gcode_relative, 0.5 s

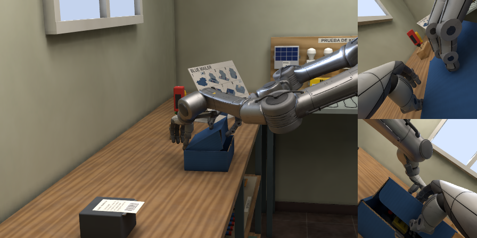R 660 -3 121, 47 8 -88, 87 14 48, 48, tips 14 20 134, 25 85 136, 7 84 136, -11 84 132. L 800 0 68, 12 -22 -97, -47 85 -25, 39, tips 14 -23 134, 25 -79 136, 6 -78 135, -11 -79 131. Base. Camera 440 1839 566, 19 -96 -21, -98 -19 -3

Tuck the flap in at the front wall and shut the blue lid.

T1 G91 G1 X-12.4 Y-0.9 Z-7.8 A-1.6 B9.3 C-0.2 S39.0
T1 M100 (thumb) -0.6 -1.3 1.1
T1 M100 (index) -1.1 -1.1 -0.6
T2 G91 G1 X0.0 Y0.0 Z0.0 A0.0 B0.0 C0.0 S40.9
T2 M100 (thumb) -0.2 0.9 -0.5
